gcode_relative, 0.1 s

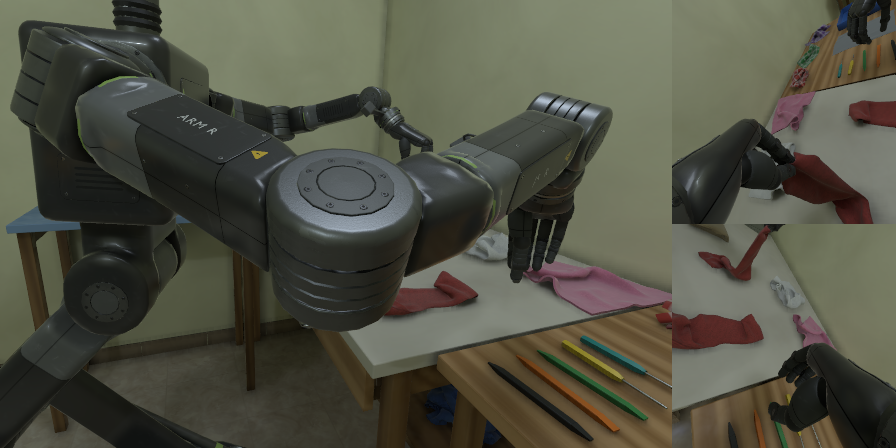R 570 -180 942, 0 0 -100, 53 85 0, 37, tips 15 21 124, 21 73 125, 4 73 125, -12 73 122, -28 75 109. L 560 261 1013, 12 -8 -99, -82 55 -14, 0, tips 17 -40 125, 22 -53 127, 8 -50 127, -13 -47 121, -27 -48 109. Base. Camera 235 -663 1139, 13 96 -26, 99 -12 4

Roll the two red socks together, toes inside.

T1 G91 G1 X0.0 Y0.0 Z0.0 A0.0 B0.0 C0.0 S37.1
T2 G91 G1 X3.9 Y1.2 Z0.3 A0.0 B0.0 C-0.7 S0.0
